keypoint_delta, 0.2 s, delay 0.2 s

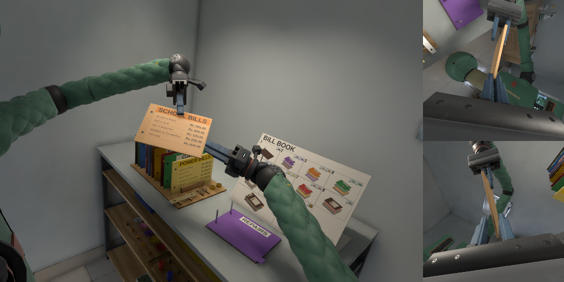R 26 312 748, -91 -28 31, -3 78 63, 25. L -78 236 838, 15 62 -77, 2 -78 -62, 4. Base. Camera 605, 4 36 93, 99 -10 0

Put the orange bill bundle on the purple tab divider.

R481495506500499501500499501 L500499500500503503500496497 B500500500
